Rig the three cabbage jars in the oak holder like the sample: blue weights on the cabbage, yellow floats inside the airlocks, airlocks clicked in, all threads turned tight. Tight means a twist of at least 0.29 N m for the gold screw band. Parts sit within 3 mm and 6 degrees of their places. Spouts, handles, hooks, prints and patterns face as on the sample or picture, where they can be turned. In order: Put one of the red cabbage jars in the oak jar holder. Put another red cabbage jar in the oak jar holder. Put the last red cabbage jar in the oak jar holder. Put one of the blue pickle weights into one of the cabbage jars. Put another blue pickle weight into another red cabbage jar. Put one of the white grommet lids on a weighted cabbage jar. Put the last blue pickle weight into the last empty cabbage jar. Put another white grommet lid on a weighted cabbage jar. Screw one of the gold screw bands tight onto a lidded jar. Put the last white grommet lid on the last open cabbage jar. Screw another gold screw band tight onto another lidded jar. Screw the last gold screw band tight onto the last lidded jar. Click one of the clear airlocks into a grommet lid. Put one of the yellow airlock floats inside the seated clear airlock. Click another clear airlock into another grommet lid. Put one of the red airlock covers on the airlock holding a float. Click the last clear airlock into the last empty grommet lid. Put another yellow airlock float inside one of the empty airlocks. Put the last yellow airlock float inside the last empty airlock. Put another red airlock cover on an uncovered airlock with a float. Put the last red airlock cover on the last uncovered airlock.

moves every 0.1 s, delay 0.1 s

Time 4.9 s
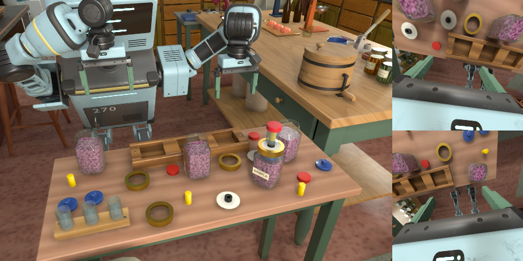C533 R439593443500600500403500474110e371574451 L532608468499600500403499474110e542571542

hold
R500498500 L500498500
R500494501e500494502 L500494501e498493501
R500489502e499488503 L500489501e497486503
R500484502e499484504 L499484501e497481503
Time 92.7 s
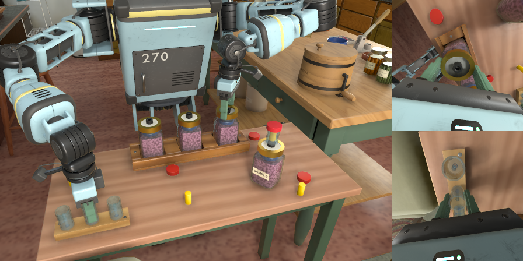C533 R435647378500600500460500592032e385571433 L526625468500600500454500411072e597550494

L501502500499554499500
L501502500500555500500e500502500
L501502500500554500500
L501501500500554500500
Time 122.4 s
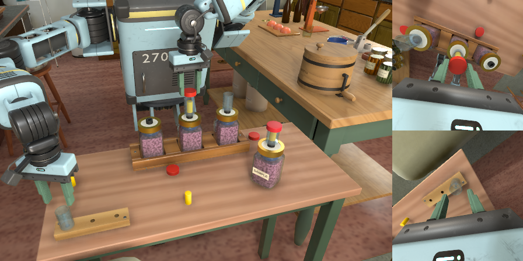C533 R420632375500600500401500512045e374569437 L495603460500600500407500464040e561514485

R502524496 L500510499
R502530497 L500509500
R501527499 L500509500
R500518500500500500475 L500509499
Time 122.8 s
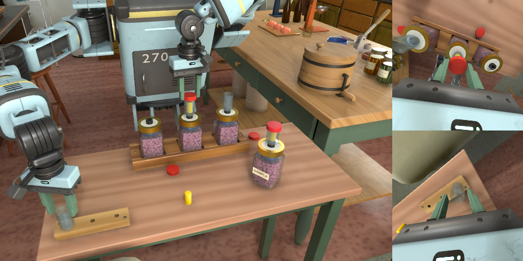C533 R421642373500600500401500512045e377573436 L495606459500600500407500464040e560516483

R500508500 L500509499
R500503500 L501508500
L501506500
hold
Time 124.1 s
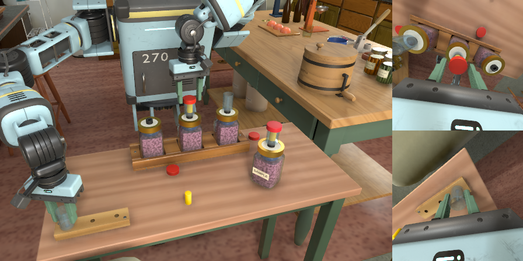C533 R421646373500600500401500512032e378575436 L495609459500600500407500464054e559517483

R500497500 L500495499
R500489500 L500486499
R501479501 L501480497500499501500
R503473504 L500478492501498501500
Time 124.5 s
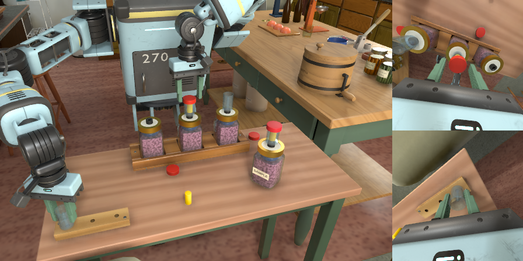C533 R421645373500600500401500512032e378574436 L495606459500600500407500464054e560516484

R508472513 L501487480501497500478
R514474525e489485504 L500503466500497500500e492509489
R519477533e488485505 L500517457500497500500e487517482
R521479537 L501524455500497499500
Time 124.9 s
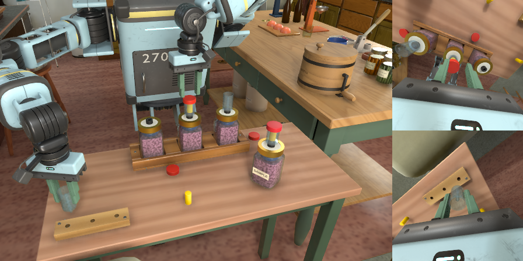C533 R424633380500600499401500512032e374569437 L495601450499600501408500460032e560517483

R523480540 L501529455500497499500
R524479541 L501531456499497500500
R524480542 L501533457499498500500e483530481
R524481541 L501534457499498500500
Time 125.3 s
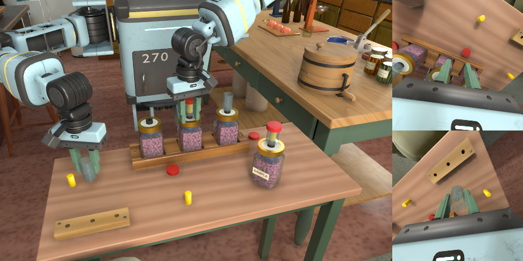C533 R433625394500600499401500512032e370564439 L495611433500600501410500457032e554529473

R524482541 L500534458499498500500
R524482541 L501536460499497500500
R524483542 L501537462499497500500
R524484542e513489494 L500538463499497500500
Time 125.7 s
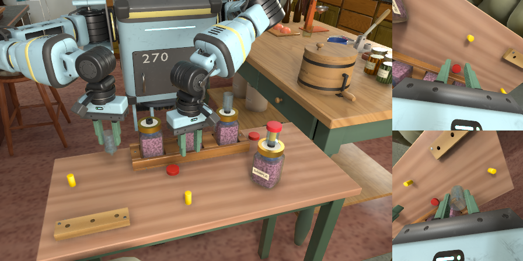C533 R444615415499600499401499512032e371561439 L496628412500600501412500453032e545545465

R524484542e516487493 L500535470499497499500
R525485543501500499500e519489492 L500528482499498499500e481535497
R525488543e523491491 L500517491499498500500
R525490542e527492490
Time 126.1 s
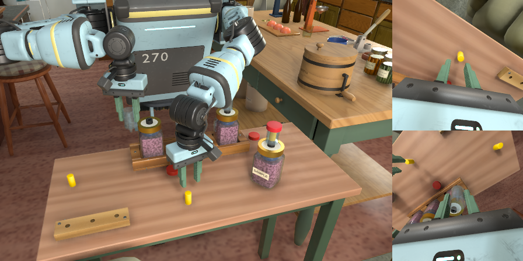C533 R453609431499600499401499512032e378556436 L495641401500600501414500450032e534563462

R520495535e524494492 L500502499
R513501523e517497495
R507504513
hold
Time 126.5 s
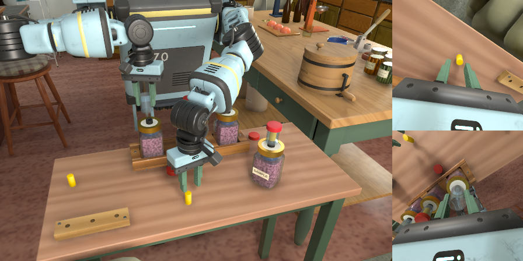C533 R463606448499600500401500512032e388554432 L496643399499600500414500448032e534565462

hold
hold
hold
R500505501 L498505500
R499509502 L496511500
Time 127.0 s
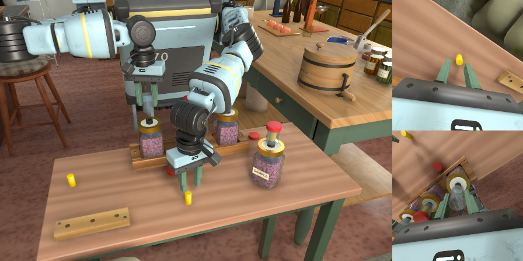C533 R464607450500600500401500512032e389554432 L495644399500600500414500448032e534565462

R499511501 L496514500500500499500
R499511500 L498513499500500499475e495514501
R500512500 L499508500e498510501
R500513500
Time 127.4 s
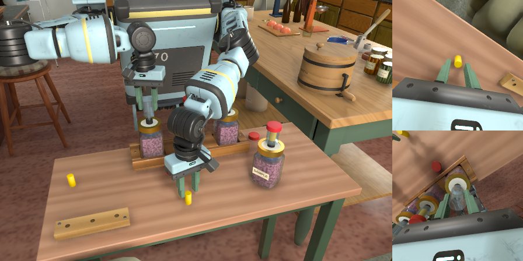C533 R463611450500600500401500512032e389557432 L494649399500600500414500449025e531570463

R500511500
R500510500
R500511500
R499514500
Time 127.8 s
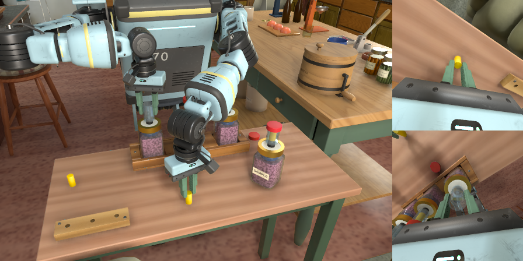C533 R464615450499600500401499512032e389558431 L494649399500600500414500449017e531571463

R499515500
R499514501
R499510501
R499505501
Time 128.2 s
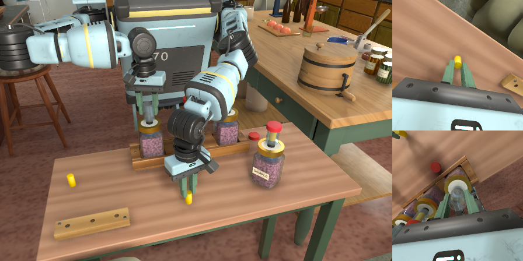C533 R464615450500600499401500511032e389559431 L494650399500600500414500449017e531571463

R499501500
R499498500
hold
R500498501
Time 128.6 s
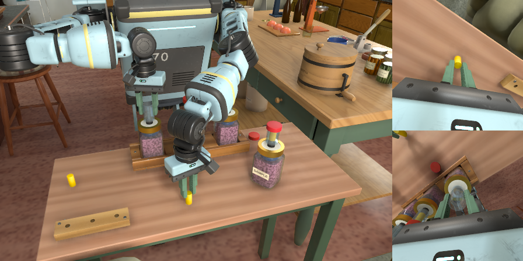C533 R464615450500600500401500512032e389559431 L494650399500600500414500448017e531571463

hold
hold
R500500500500500500500
hold
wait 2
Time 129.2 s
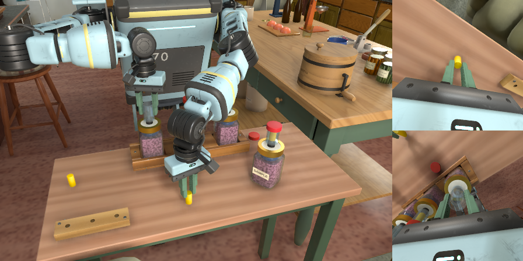C533 R464615450500600499401500512032e389559431 L494649399500600500414500449017e531571463

R500500500500500500513
hold
hold
hold
R500496500 L500497500
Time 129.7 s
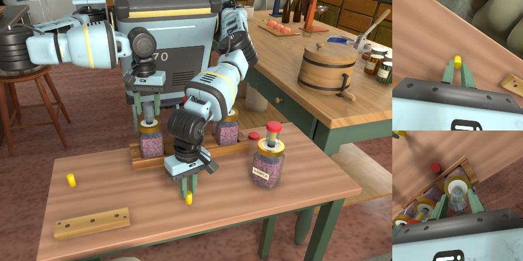C533 R464615450500600499401500512045e389559431 L494649399500600500414500449017e531571463

R500487500501500500500 L500490501
R499476500 L503480506500500501500
R499466500 L508471517
R497464499500500500486 L512465526
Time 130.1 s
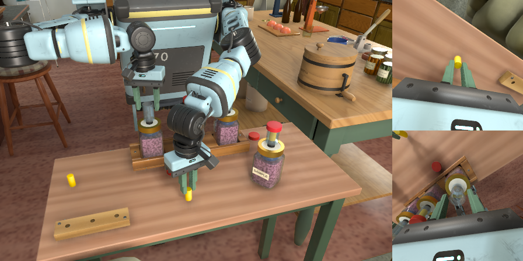C533 R464611450500600500401500512045e389556432 L494646400500600500414500449017e535567462

R489475494 L514464531e538457509
R478490487 L515464535e537460512
R467507480 L516465537e537464516
R462519477 L517466536e534466519
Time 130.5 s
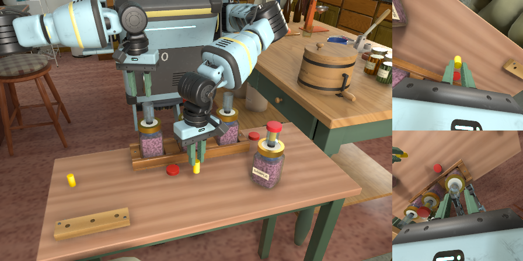C533 R460598448500600500401500512031e383551434 L500632411500600499414499449017e552549466

R461527478 L517467537
R462530478 L517468538
R463532479 L518468539
R464532479e471513522 L518469539
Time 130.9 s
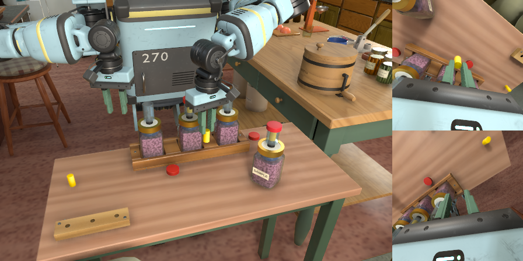C533 R442609437501600501401500512031e365560443 L508615429500600500414500448017e567535475

R465533479e475511521 L518470539
R465534479e478511520 L518471540e527478532
R465535480 L519473541e525481533
R466534481499500501500 L520475541e526485535
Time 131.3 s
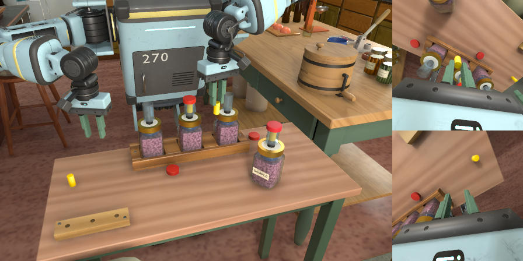C533 R428622429501600501401500512031e353565452 L515603444500600500414500448017e579526488

R467535481 L519481541
R470532482 L517487537e526502528
R477524487 L512498525e521512515
R486515491500500500500 L507507514501500500500
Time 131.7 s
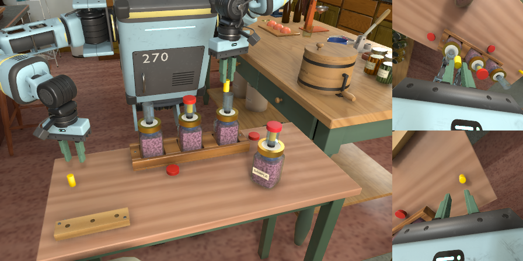C533 R412639420500600500401500512031e347569459 L524593464500600499414500448017e590522502

R494507496 L503506505
R498502499 L501502501
hold
hold
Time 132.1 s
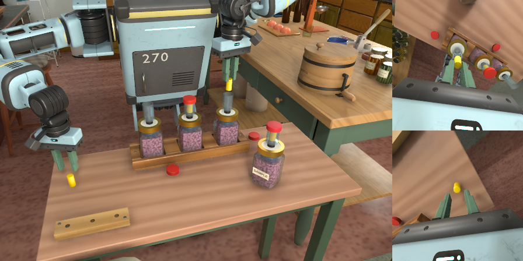C533 R408643417500600501401500512031e346570460 L526595468500600500414500449017e593525504

R501506499 L500504500
R501512498 L500509500
R500515498 L500513500
R501514498499500500476 L500515500499500500500
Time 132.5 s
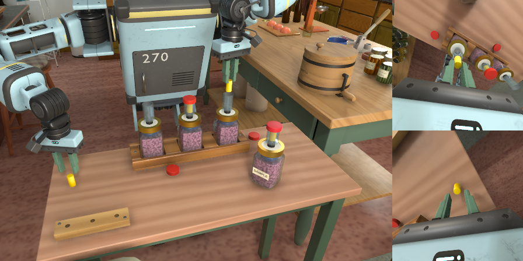C533 R408645417500600501401500512031e347571459 L526597468500600500414500448017e593526503

R501508499 L500516500
R500502500 L500517500
L500514500
L500510500
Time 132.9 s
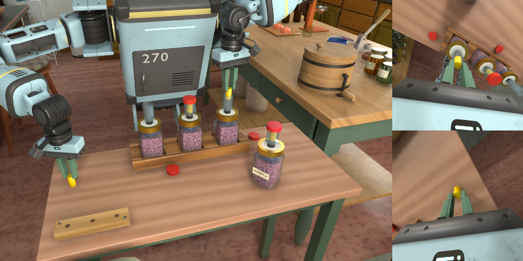C533 R408649417500600500401500512017e347572459 L526604468500600500414500449017e594529501

L500506500
hold
hold
L500500500500500500510
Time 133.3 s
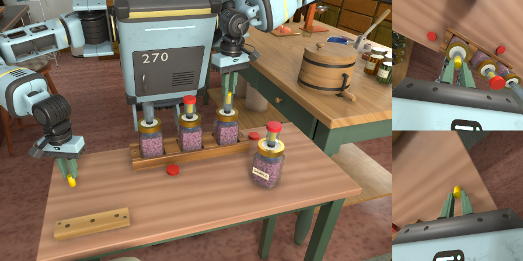C533 R408649417500600500401500512017e347572459 L526607468500600500414500448017e594530500

hold
hold
hold
R500499500 L500499500
